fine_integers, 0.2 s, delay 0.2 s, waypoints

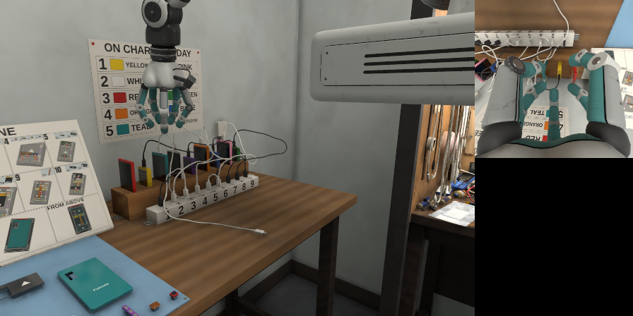R 643 84 263, 20 -9 -98, 81 58 11, 46, tips 0 -37 147, 48 -15 147, 20 28 147, -13 18 146, -21 -7 147. Base. Camera -31 560 354, 65 -72 -23, -74 -67 -1
64347,8412,26294,13518,25897,138,4635,0,-3664,14669,4803,-1543,14679,2050,2816,14651,-1277,1798,14641,-2090,-683,14722,0,0,0

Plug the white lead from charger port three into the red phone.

63579,8114,26282,13520,25895,139,4640,0,-3867,14468,7466,-2401,14231,2206,3069,14448,-1184,1661,13947,-5145,-1684,14771,-19,-41,3
